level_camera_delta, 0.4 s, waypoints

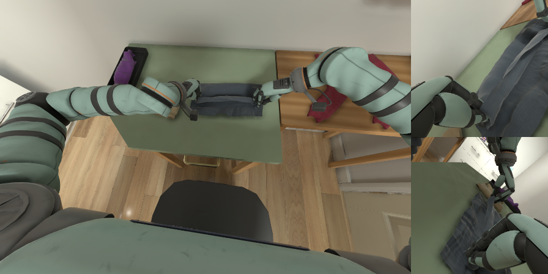R 168 412 264, -15 99 3, -97 -16 16, 0, tips 11 35 105, 19 37 104, 3 42 106. L -46 409 286, 14 98 11, -35 16 -92, 0, tips 12 -42 104, 22 -40 105, 4 -39 106. Base. Camera 1202, -4 94 33, 100 4 0

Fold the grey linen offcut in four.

R498506493499498498500t503513495i498494497m501494497 L497508492498500500501t502487494i494510495m501507496 B500500500
